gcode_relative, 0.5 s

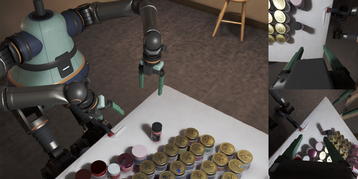R 484 -86 182, 6 56 -82, 78 49 39, 77. L 514 123 185, 0 1 -100, -99 -16 0, 72. Camera 1025 -619 951, -48 59 -65, 78 63 0

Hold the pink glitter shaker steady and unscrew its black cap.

T1 G91 G1 X26.1 Y40.8 Z-43.0 A14.9 B9.2 C-24.0 S77.0
T2 G91 G1 X30.9 Y-30.0 Z-17.2 A0.0 B0.5 C-39.2 S68.0
